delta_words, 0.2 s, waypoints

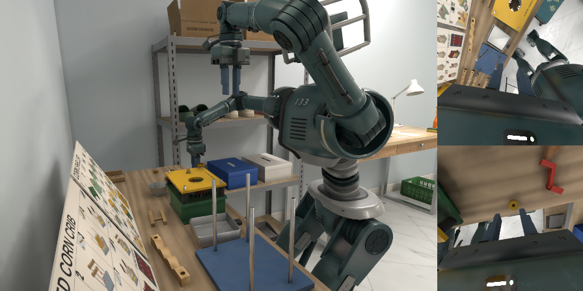R -109 380 1211, 1 100 0, -40 0 92, 39. L 36 23 838, -1 100 0, 77 1 64, 30. Base. Camera 455, 0 22 98, 100 2 0

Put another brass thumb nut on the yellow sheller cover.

R left 2 down 8 away 8 tipaway 0 open 1 L right 1 down 1 tipaway 0 B500500500
